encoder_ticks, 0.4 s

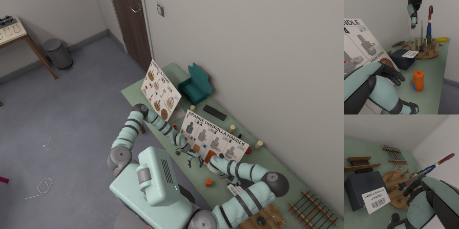R joints 105 53 -115 131 -133 110 -35, 343 -229 207, 0 0 -100, 10 -100 0, 26, tips 13 12 90, 13 66 92, 6 36 62. L joints 79 44 -108 104 -8 9 120, 337 -14 117, -49 -41 -77, -57 82 -6, 50, tips 12 -8 105, 18 -70 105, 3 -70 105. Torso joints 298. Base. Camera -50 -204 1382, 40 35 -84, 59 -80 -5
3241,2647,744,3535,540,3298,1653,26,13,12,90,13,66,92,6,36,62,2942,2544,814,3233,1961,2152,3409,50,12,-8,105,18,-70,105,3,-70,105,298,0,0,2048

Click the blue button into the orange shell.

done
